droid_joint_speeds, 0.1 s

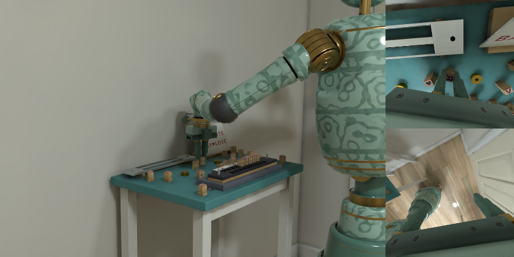R joints 41 88 -10 115 161 -150 89, 339 -458 342, 0 0 -100, 0 -100 0, 110. L joints 51 36 -51 79 90 -110 -120, 522 284 31, 0 0 -100, -10 -99 0, 17. Torso joints 348. Base. Camera -804 1380 438, 77 -61 -17, -62 -78 1

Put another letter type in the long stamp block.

[0.01, 0.00, 0.00, 0.00, 0.00, -0.01, 0.01, 0.00, 0.26, 0.27, -0.04, 0.51, 0.62, -0.54, 0.74, 1.00, 0.000, 0.000, 0.000, 0.00]
